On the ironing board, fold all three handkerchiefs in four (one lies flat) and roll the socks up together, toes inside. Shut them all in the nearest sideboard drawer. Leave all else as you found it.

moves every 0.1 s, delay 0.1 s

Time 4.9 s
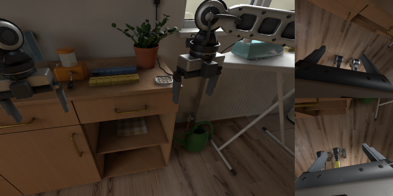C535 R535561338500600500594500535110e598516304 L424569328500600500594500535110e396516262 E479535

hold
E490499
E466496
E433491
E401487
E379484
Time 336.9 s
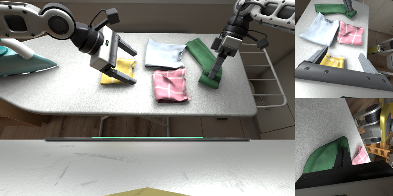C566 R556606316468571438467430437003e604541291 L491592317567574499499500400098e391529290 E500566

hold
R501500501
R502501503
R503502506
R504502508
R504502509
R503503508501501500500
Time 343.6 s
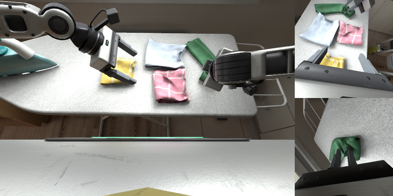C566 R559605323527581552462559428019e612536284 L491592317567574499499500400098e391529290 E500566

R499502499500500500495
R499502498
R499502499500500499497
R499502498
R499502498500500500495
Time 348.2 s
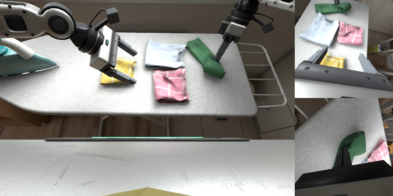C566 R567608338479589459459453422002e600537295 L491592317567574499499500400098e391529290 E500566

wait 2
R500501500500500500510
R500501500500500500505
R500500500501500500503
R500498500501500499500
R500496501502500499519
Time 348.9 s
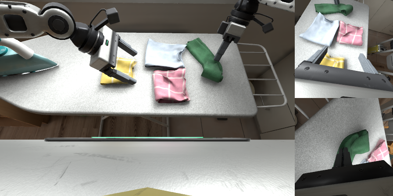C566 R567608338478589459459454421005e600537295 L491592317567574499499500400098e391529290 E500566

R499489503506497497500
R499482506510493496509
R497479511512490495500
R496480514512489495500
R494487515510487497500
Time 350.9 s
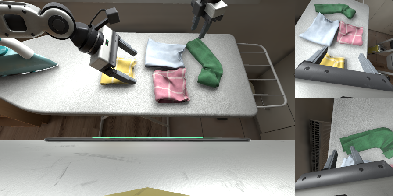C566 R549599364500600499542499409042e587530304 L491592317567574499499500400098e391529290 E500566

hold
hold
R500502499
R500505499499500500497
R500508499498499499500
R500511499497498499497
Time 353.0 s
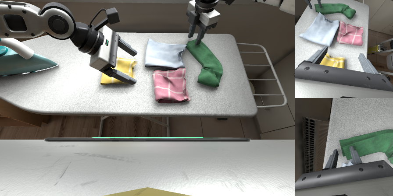C566 R549608363503600494546494411037e582535306 L491592317567574499499500400098e391529290 E500566

R500505500
R500505500
R500505500
R500505500
R500500500
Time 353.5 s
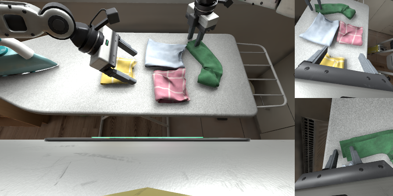C566 R549610364503600494545493411037e581536306 L491592318567574499499500400098e391529290 E500566

hold
hold
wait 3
R500501500
R500503500
R500504500500500500495
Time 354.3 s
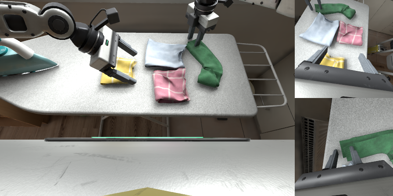C566 R549610364503600494546493411037e581536306 L491592317567574499499500400098e391529290 E500566

R500505499
R500506500
hold
R500505500500500500495
hold
R500504500501500501495
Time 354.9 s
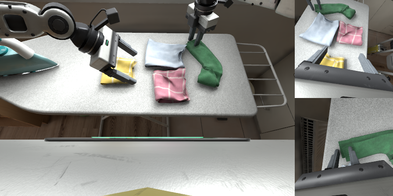C566 R549610363503600493545493411028e581536306 L491592318567574500499500400098e391529291 E500566

hold
R500505500501500500495
R500504499500500500500
R500504499500500501494
R500505499
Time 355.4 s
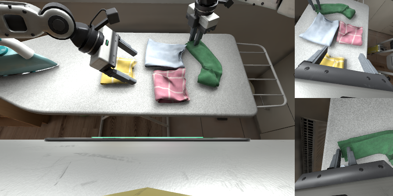C566 R549610363504600494545493411020e582536306 L491592318567574499499500400098e391529291 E500566

R500505499501500500495
R501505499
R501505499500500500497
hold
R501505499500500500493
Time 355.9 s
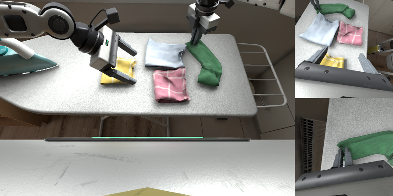C566 R550610362503600494546493411007e583536306 L491592318567574499499500400098e391529291 E500566

R501505498
hold
R501505498
hold
hold
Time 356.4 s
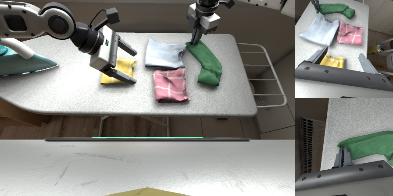C566 R550610362503600494546493411004e583536305 L491592318567574499499500400098e391529290 E500566

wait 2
R504505498
R507504498499501500500
R512503498499502500500
R517502498499503500500
R519499497499503500500
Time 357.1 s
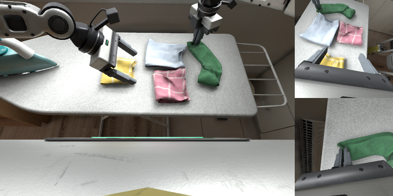C566 R552610361503600494544493411004e585536304 L491592317567574499499500400098e391529290 E500566

R519496497499504500500
R516494497500504500500
R514491496500503499500
R512489495500503499500
R511488494500503500500
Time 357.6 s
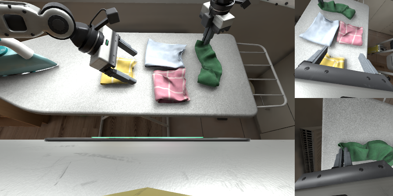C566 R560607359503600493539493408004e591534301 L491592317567574499499500400098e391529290 E500566

R510486493500503501500
R510484492500503500500
R509483491500503500500
R507482491500503500500
R505482490499503500500
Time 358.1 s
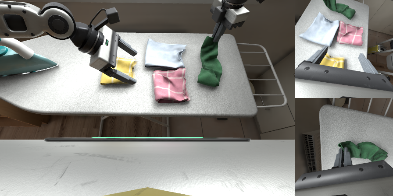C566 R566599355502600493534493406004e599530297 L491592317567574499499500400098e391529290 E500566

R503484491499503500500
R502489494
R501493496
R500496498
hold
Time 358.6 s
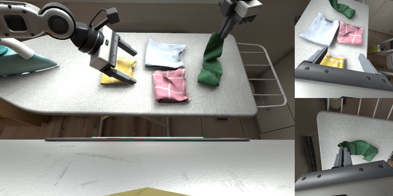C566 R568592351502600492530492405004e603526294 L491592317567574499499500400098e391529290 E500566

hold
hold
R500498498501501500500
R500494496
R501486493501501500500
R502480490501502500500
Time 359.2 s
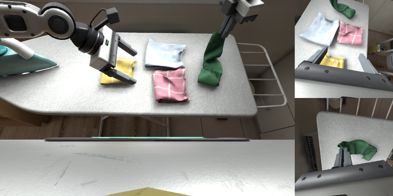C566 R568591350502600493530493405004e604526293 L491592317567574499499500400098e391529290 E500566

R503475488502502500500
R504473486502502501500
R504471486502502501500
R503471487502503500500
R503471487502503500500
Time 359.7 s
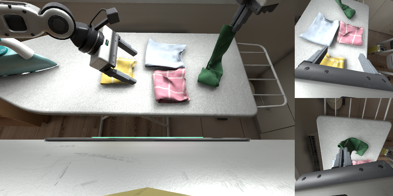C566 R569577344501600497527497404004e611521287 L491592317567574499499500400098e391529290 E500566

R504471487
R504470488501502501500e508487488
R504470489501503501500
R504470489500503500500
R505470488500502500500
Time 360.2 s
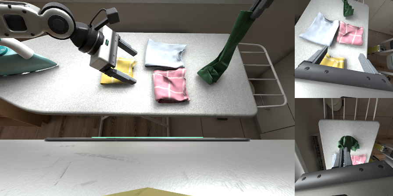C566 R571561337500600500522500402004e615515280 L491592317567574499499500400098e391529290 E500566

R505470488500502500500
R504469490500503500500
R504469492500503500500
R505469494500503500500
R505469496e498486498
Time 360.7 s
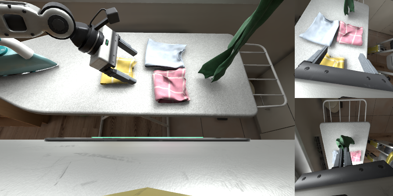C566 R573544331500600501518501402004e617510277 L491592317567574499499500400098e391529290 E500566

R504469499e495479499
R504469500e494476497
R504469500e493475496
R504471500e493477496
R503475500e494481497
